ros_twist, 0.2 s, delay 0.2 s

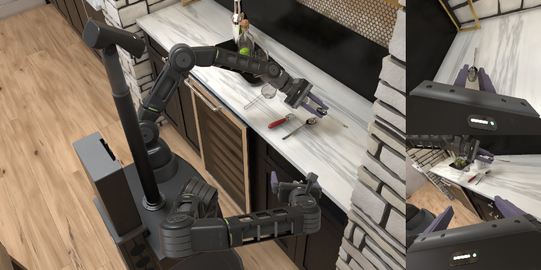R 342 -326 1103, 48 75 -46, 79 -60 -15, 110. L 686 -102 1038, 50 -62 -61, -83 -13 -54, 28. Camera -263 -959 2175, 32 64 -70, 84 -53 -10

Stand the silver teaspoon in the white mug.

right_twist: {linear: {x: 0.000, y: 0.000, z: 0.000}, angular: {x: 0.00, y: 0.00, z: 0.00}}
right_gripper: {position: 0.110}
left_twist: {linear: {x: 0.027, y: 0.140, z: 0.118}, angular: {x: 1.03, y: -0.68, z: -0.53}}
left_gripper: {position: 0.024}
